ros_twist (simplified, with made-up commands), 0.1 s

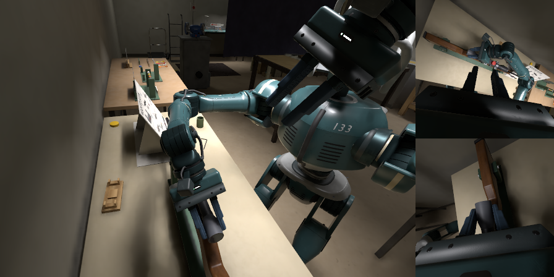R 519 -18 216, -1 59 -81, 89 -37 -28, 35. L 454 32 509, 31 -41 -86, -22 -91 35, 30. Base. Camera 727 153 629, -59 -59 -55, -74 67 7

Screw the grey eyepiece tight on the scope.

right_twist: {linear: {x: 0.005, y: 0.002, z: -0.004}, angular: {x: -0.75, y: -1.64, z: -0.02}}
right_gripper: {position: 0.000}
left_twist: {linear: {x: 0.000, y: 0.000, z: 0.000}, angular: {x: 0.00, y: 0.00, z: 0.00}}
left_gripper: {position: 0.030}
cmd_vel: {linear: {x: 0.000, y: 0.000}, angular: {z: 0.00}}
